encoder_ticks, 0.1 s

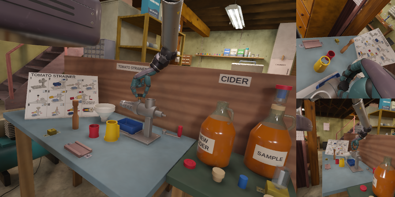R joints 15 72 29 70 3 60 -124, 566 105 966, -1 -1 -100, -52 85 0, 19, tips 16 29 124, 24 62 126, 7 63 126, -10 40 59, -21 40 54. Torso joints 901. Camera -37 -335 1110, 82 53 -21, 56 -82 9
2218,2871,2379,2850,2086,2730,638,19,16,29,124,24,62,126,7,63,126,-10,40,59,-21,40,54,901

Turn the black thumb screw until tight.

2296,2810,2390,3034,2246,2418,809,4,16,43,120,23,57,124,6,57,123,-10,41,58,-21,41,52,901
